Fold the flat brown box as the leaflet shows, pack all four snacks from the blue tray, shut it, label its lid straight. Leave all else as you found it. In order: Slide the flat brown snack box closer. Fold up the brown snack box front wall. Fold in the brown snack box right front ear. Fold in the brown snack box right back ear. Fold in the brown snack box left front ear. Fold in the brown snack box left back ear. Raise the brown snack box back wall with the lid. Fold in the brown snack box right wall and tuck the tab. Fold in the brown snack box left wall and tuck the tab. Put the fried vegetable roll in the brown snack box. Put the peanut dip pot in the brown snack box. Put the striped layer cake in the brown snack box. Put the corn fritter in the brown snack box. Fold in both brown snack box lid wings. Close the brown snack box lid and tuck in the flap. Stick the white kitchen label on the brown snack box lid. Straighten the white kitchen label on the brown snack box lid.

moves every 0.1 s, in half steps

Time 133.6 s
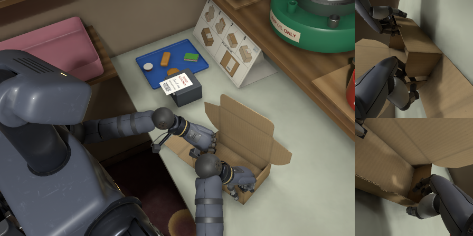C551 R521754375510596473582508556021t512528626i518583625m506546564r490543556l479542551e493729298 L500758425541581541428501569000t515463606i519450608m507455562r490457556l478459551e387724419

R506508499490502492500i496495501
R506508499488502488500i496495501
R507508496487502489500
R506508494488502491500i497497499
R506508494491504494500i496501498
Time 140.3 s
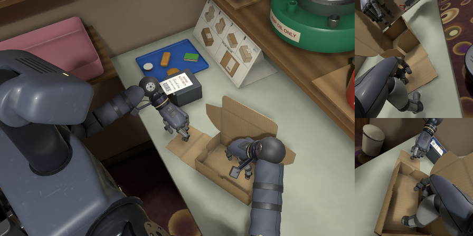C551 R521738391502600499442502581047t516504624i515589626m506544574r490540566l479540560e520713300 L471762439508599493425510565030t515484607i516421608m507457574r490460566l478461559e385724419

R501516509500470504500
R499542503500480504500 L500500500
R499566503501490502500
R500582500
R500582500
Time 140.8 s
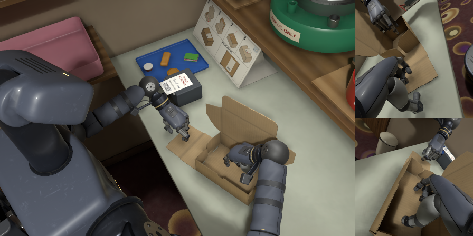C551 R521751392500600500429500570047t516504624i515589626m506544574r490540566l479540560e519715303 L471762439508599493425510565030t515484607i516421608m507457574r490460566l478461559e385724419

R499562498
R500538500
R500528500
R500526500
R501526497t499500500
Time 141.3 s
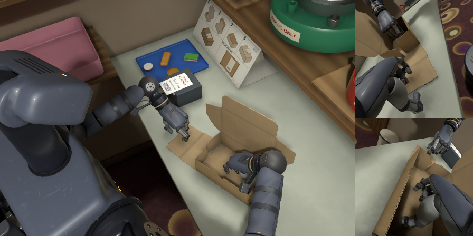C551 R521761392500600501429499571047t516503624i516588626m506544574r490540566l479540560e516716303 L470762439508599493425510565030t515484607i516421608m507457574r490460566l478461559e385724419

Rt499501500
Ri499502500
hold
Rt499502500
Ri499503499
hold
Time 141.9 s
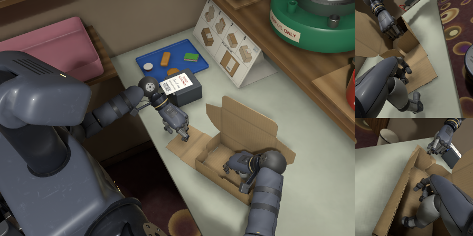C551 R521761392500600501429499571047t515503624i515588625m506544574r490540566l479540560e516717303 L470762439508599493425510565030t515484607i516421608m507457574r490460566l478461559e385724419

L505500504
Ri499503500
Rt499503501
hold
hold
R502508499498496501500 L508492498503486505500
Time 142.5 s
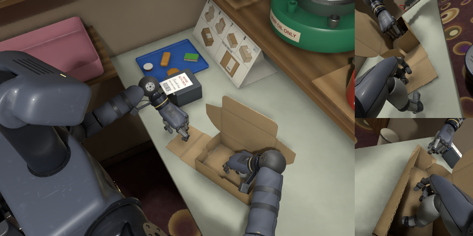C551 R521761392500600500429500570047t515504625i515589625m506544574r490540566l479540560e516716303 L471762439507600494424510564030t515484607i516421608m507457574r490460566l478461559e386724419

R502492499498494501500i498503501 L513484490507472512500
R511490498500496500500 L515480486508466514500e502510476
R516492492t499500500i500499501 L514478485508466514500
R511504491t500498500i501498500 L518480480508466514500
R503516498 L526486477507466515500
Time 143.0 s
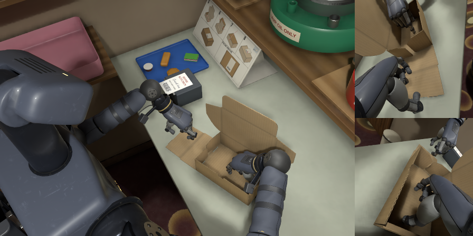C551 R523761391500600500427500568046t514505625i514590626m506544574r490540566l479540560e518715303 L475756435495600501407495537030t515484607i516421608m507457574r490460566l478461559e387727414

R501522502i501499500 L540494473507466515500
R502524499l500499500 L550502467504468514500
R501526497t500508500i500493500m500500498r500500498l500500498 L548504464502476511500
Rt501515500i501487500m500500497r500500497 L542504465501482506500
Rt501517500i501485500m500500497r500500497l500500497 L540504466502484503500e528506485
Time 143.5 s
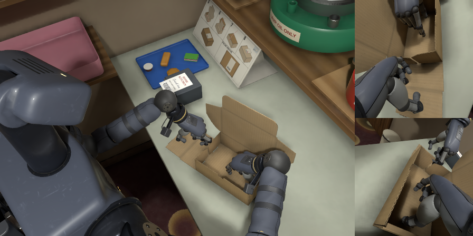C551 R523761391500600501427499568046t515504625i515588626m506544572r490540564l479540558e517715304 L486756425485599502402485513030t515484607i516421608m507457574r490460566l478461559e398729408

Rt501516500i501487500m500500497r500500497 L534502475501488502500e517500501
Rt500511500i500490500m500500497r500500497l501500498 L502500503500500500500e493494519
R502528496t500505500i500494500m500500497r500500497l501501498 L470500532499514498500
Rt500501500i500498500m500500497r500500497l500501498 L457500545497522495500
Rt500499500i500501500m500500497r500501498l500500498 L454500544497526490500
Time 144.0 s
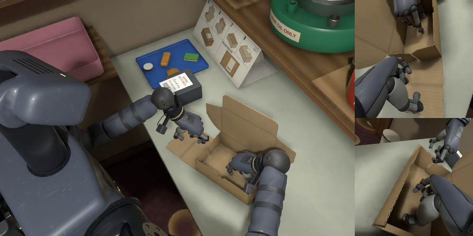C551 R523761392500600501427500568039t515510625i515583625m506544567r490540560l479540555e518715304 L481756430488599503403487521030t515484607i516421608m507457574r490460566l478461559e394727413

Rt500498500i500502500m500500499l500500499 L456502539495528489500
Rt500498500i500503500m500500501r500501501 L460504534494530487500
Rt500497500i500504500m500500503r499500502l500500502 L469508526493532485500
Rm500500503r499500503 L480510517493532485500
Rt500496500m500500503l500499503 L488512512492530486500
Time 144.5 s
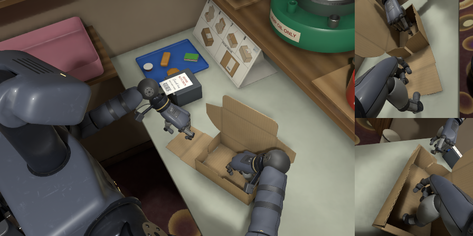C551 R523761392500600501427500568039t516510624i516583625m506544569r490541562l478540556e518715304 L472757436502600499413502549030t515484607i516421608m507457574r490460566l478461559e383724419

Ri499505500m500500503r500500502 L494516509491528489500
Rr500500502 L498522504492524491500
Rl501500501 L501526502496520493500
Rm500500501 L501520502498510497500
Rr500500501
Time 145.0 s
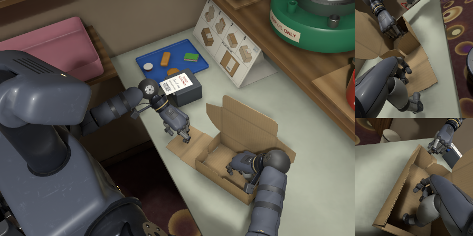C551 R523761392500600501427500568039t515510624i515584625m506544572r490541564l479539558e518715304 L471762436508599494423510562030t515484607i516421608m507457574r490460566l478461559e382723421

hold
Rm500500501
Rt500495500l500500501
L504510502
L504516502
L505518501
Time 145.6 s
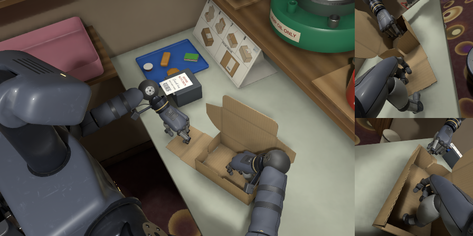C551 R523761392500600501427500568039t515510624i515583625m506544573r490541565l479539559e518715304 L471763436508599494422510562030t515484607i516421608m507457574r490460566l478461559e383723421

L506516499
L513510494
L519504489
L515504491
L510504494
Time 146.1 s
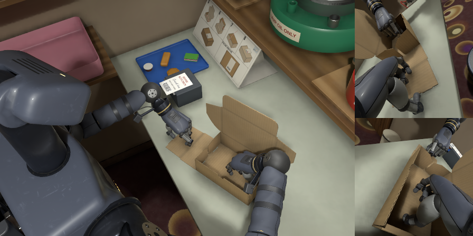C551 R523761392500600501427500568039t515509624i515583625m506544573r490541565l479539559e518715304 L473765435508600494422510562032t516486607i516421608m507457574r490460566l478461559e384723420

L510498494
L510492494e506504494
L510484494t501497499
L510480494
L514472492
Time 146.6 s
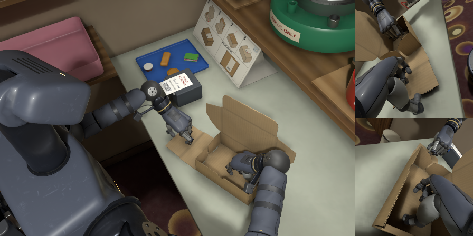C551 R523761392500600501427500568039t515509624i515583625m506544573r490541565l479539559e518715304 L474762435508600494422510562033t516487608i516421608m507457574r490460566l478461559e385724420

L518466487t500495498
L524466481t500495497
L529468478t500494497
L530474477
L531482474t499497498
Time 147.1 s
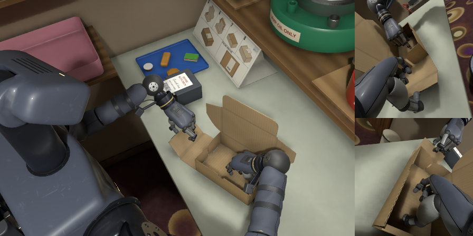C551 R523761392500600501427500568039t515509624i515583625m506544573r490541565l479539559e517715304 L478752431508600494422510562029t517483607i516421608m507457574r490460566l478461559e388723422

L531488474t499498499
L529494478
L521500488t500501500
Lt500502500
hold
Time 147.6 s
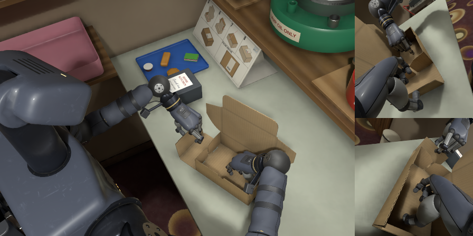C551 R523761392500600501427500568039t515509624i515583625m506544573r490541565l479539559e517715304 L483749427508600494422510562027t516481606i516421608m507457574r490460566l478461559e392723421

Lt500502500
Lt500503500
L503504501t500501500i500504500
L501508502i500505500
L500512504i500505500
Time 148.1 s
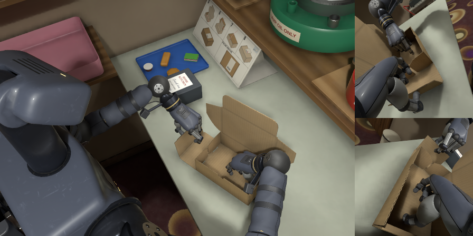C551 R523761392500600501427500568039t515509624i515583625m506544573r490541565l479539559e517715304 L482750427508599494422510562028t516484607i516424608m507457574r490460566l478461559e391724421

L499516505i501505500
L497518507i501505500
L499514505i501505500
L500510504i500505500
Li500505500
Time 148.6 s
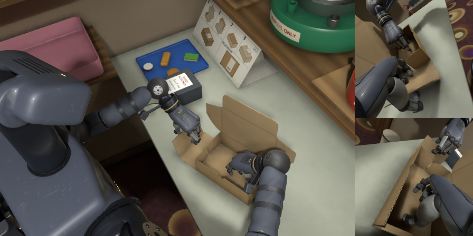C551 R523761392500600501427500568039t515509624i515583625m506544573r490541565l479539559e517715304 L481753428508599494422510562024t516483607i517432608m507457574r490460566l478461559e390724420

L504504502i500505500
Li500505500
Li501505500
Li501505500
Li501505500
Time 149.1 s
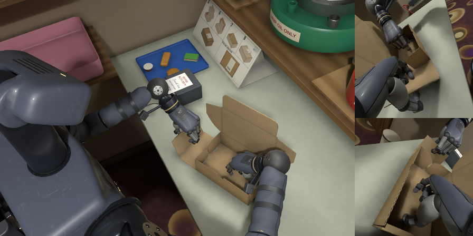C551 R523761392500600501427500568039t515509624i515583625m506544573r490541565l479539559e517715304 L481753428508599494422510562020t516483607i518440608m507457574r490460566l478461559e390724420

Li500505500
Li500505500
Li500505500
Li500503500
Lt500497500i500501499m500500499r500500499
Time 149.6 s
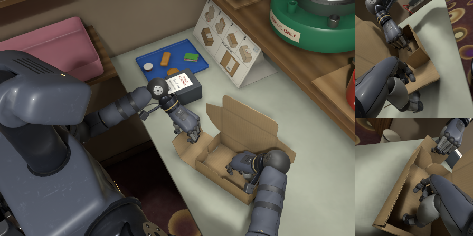C551 R523761392500600501427500568039t515509624i515583625m506544573r490541565l479539559e517715304 L481753428508599494422510562016t516483607i519447608m507457574r490460566l478461559e390724420

Lt501495499i501502497m500500497r500500497l501500498
Lt501493499i501504497m500500497
Lm500500497r500500497l501499497
Lt500495499i500504499m500500497r500500497
Lt500495499i500504499m500500497r500500497l501500498
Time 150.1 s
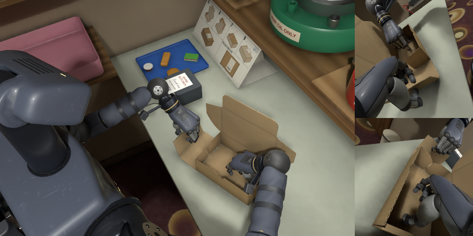C551 R523761392500600501427500568039t515509624i515583625m506544573r490541565l479539559e518715304 L481753428508599494422510562007t517476606i520451605m507457570r490460562l479460556e390724420

Lt501495499i501504499m500500497r500500497l500500498
Lt501495499i501505499m500500497r500500497l500500498
Lt501495500i501505499m500500497r500499497l500500498
Lt500496499m500500497l500499498
Lt501496499i501503498m500499498r500499498l500499498
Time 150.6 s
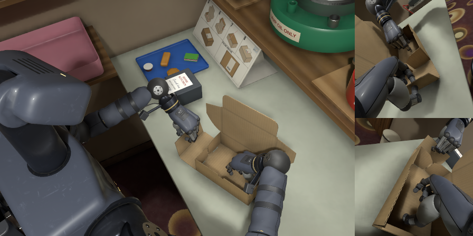C551 R523761392500600501427500568039t515509624i515583625m506544573r490541565l479539559e517715304 L481753428508599494422510562000t517469606i520455606m507457565r490459558l479460553e390724420

Lm500499498r500499498
Li501504497l500499499
Lt500497498m500499499r500499499
L503504501
hold
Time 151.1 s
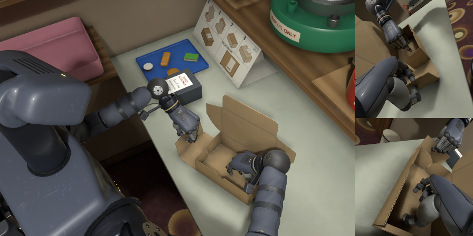C551 R523761392500600501427500568039t515509624i515583625m506544573r490541565l479539559e517715304 L481753428508599494422510562000t517468606i520454606m507455563r490458556l478458551e390724420

Li501505496r499498499
hold
hold
L516484492501500502500
L527466486502500503500
L529458482502500503500
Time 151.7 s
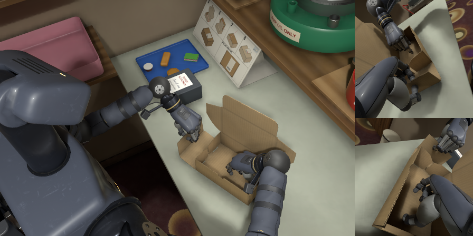C551 R523761392500600501427500568039t515509624i515583625m506544573r490541565l479539559e518715304 L483750426507600494422509562000t518468607i520455606m507454563r490457555l478458551e393723421

L526462484502500503500
L527466483e531500500
L530470480502500503500
L535474477503500505500
L541478471504500507500
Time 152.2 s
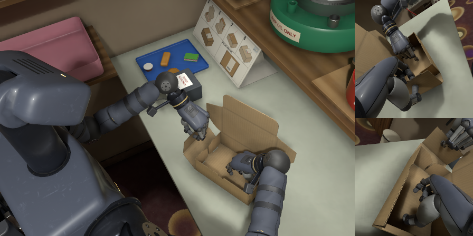C551 R523761392500600501427500568039t515509624i515583625m506544573r490541565l479539559e518716304 L490740421504600497422504563000t518469607i520455606m507454562r490457555l478458551e401722422

L548486467506500510500
L550494463507500512500
L552502462510500513500
L550508463509500511500e551480507
L533510478504500507500e528484511
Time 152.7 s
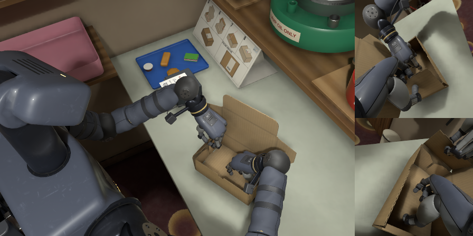C551 R523761392500600501427500568039t515509624i515583625m506544573r490541565l479539559e517716304 L500737412494600505422492563000t518469607i520453607m507454563r490457555l478458551e416719423

hold
hold
L504506502
hold
L502506503t499498499i501505496
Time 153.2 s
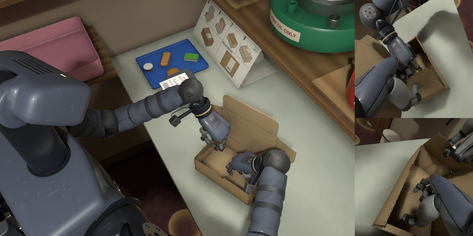C551 R523761392500600501427500568039t515509624i515583625m506544573r490541565l479539559e518716304 L502738410492599507423490563001t518469607i520452607m507454563r490457555l478458551e417718423

L491504512496500498500t500499500i500502499
L479502520495500496500t500501500i500499500m500500501
L477500521494500494500t500503500i500498501m500499500
L481494519493500492500t500504501i500497501
L484482519493500492500t500505500i500496501
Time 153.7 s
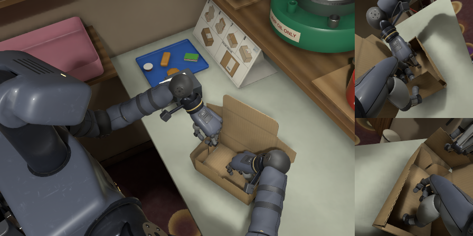C551 R523761392500600501427500568039t515509624i515583625m506544573r490541565l479539559e518716304 L497737413497600503422496563005t517472607i520450608m507454563r490457555l478458551e411719425

L481472523493498492500t499510500i498482500m500501504r500502504l501502503
L468462536494492494500t497513504i497475499m499501506l500501503
L450458549495488496500t498516513i496472508m499502508r500502507l500501504
L438470556495488496500t499516516i497482508m500501505r500500504
L432488558495490496500t501509510m500501504r500500502
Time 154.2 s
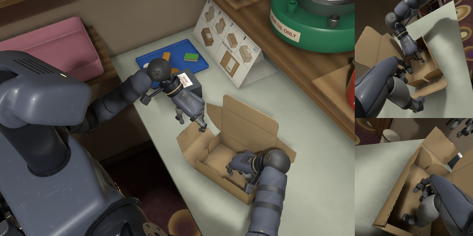C551 R523761392500600501427500568039t515509624i515583625m506544573r490541565l479539559e518716304 L484727425504600498417505556043t515494622i515417616m506456571r490459562l478460556e399718430

L430498559495492496500t500501500m500501503r500500502l501502503e423498504
L429504560497494495500t498496494e426496501
L432510558497494495500t497497493r500500502l501501503
L441518550495494496500t500498495m500500501r500500502
L464544533493494492500
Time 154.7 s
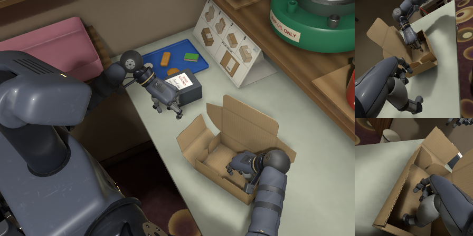C551 R523761392500600501427500568039t515509624i515583625m506544573r490541565l479539559e518716304 L465729439510599494415512551039t514491616i515416617m506457574r490459565l479461559e378717430

L484570517494492490500r500501501
L498588504493490488500
L503588498493490488500e482528443
L505556497e493518462
L504520500
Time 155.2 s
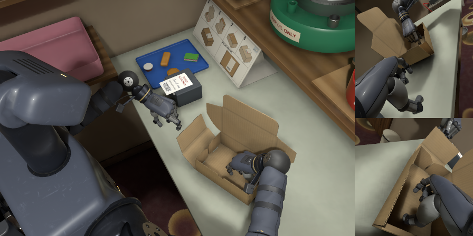C551 R523761392500600501427500568039t515509624i515583625m506544573r490541565l479539559e518716304 L465747439520597490413522544039t515490616i515416617m506457574r490460566l479461559e371722417

L504504502500500500500
hold
hold
Lt500502502i499497503
Lt503509506i499490507
Lt498515508i500487508
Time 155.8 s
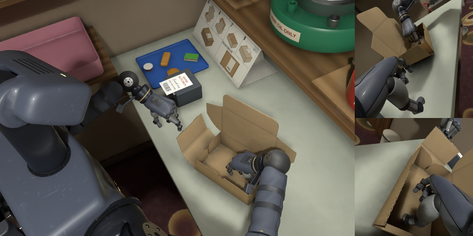C551 R523761392500600501427500568039t515509624i515583625m506544573r490541565l479539559e518715304 L465747439520597490413523544045t516494618i514411620m506457574r490460566l479461559e371722417

Lt498517505i501486504
Lt499512501
Li501494499
hold
Lt500501500
L504502502
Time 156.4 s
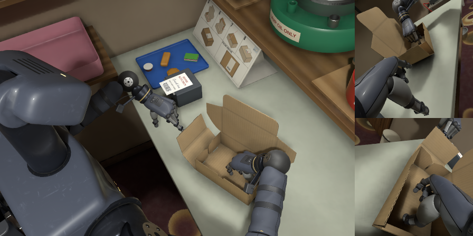C551 R523761392500600501427500568039t515509624i515583625m506544573r490541565l479539559e518715304 L465747439520597490413522544071t515512623i515394624m506457574r490460566l479461559e371722417

Lt500490501i506500500m499503495r500501495l500501495
Lt499489501i506499500m499501493
Lt500489501i505501501m499501493r500502495
Lt500493500i501504501m500501494r500501497l501500499
Lt500496500i500503501m500502496
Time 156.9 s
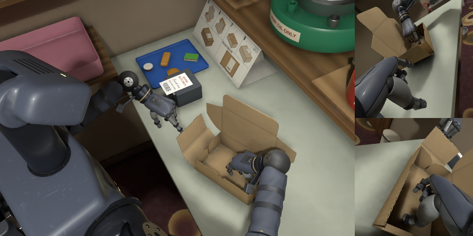C551 R523761392500600501427500568039t515509624i515583625m506544573r490541565l479539559e518715304 L465747439520597490413522544057t515499625i521396625m505458566r490462560l479462554e371722417

hold
Li500502500
Li500501500
Li500501500
Li500503500
hold
Li500503500
Li500504500
L507504500500500500500i500504500
L524510485498502497500i500503500
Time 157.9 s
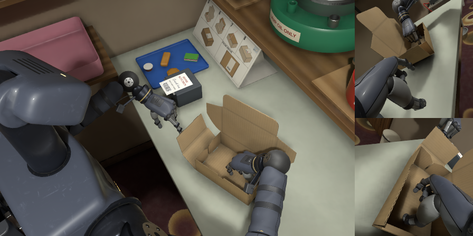C551 R523761392500600501427500568039t515509624i515583625m506544573r490541565l479539559e518715304 L465747439520597490413523544049t515497624i521406625m505460564r490462559l479462554e371722417

L542514472496504493500
L549508468496506493500
L547498469496508493500
L543486471496506493500
L541478471497506495500
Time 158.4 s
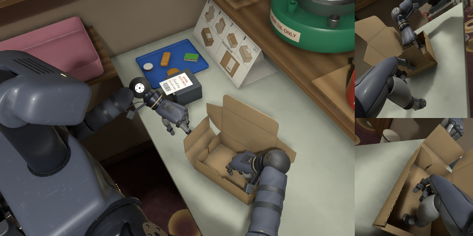C551 R523761392500600501427500568039t515509624i515583625m506544573r490541565l479539559e518715304 L477746430526595485418530548049t515497624i521407625m505460564r490462559l479462554e379725415

L544476469
L546480468500504500500
L545488470500504500500
L543498471500504500500e540508492
L538508474501504502500i500499500e536506490
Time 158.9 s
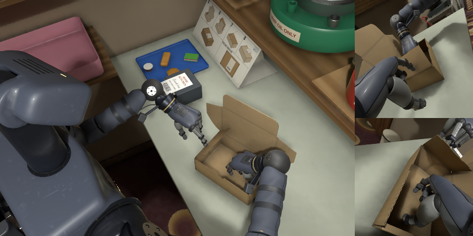C551 R523761392500600501427500568039t515509624i515583625m506544573r490541565l479539559e518716304 L488743421526595484420531551048t515497624i521408625m505460564r490462559l479462554e388727415

L534512479502506503500i500498500
L527516483499508503500i500497500
L523520488499508503500i500497500
L519520493500506500500
L516518495500504500500i499500500
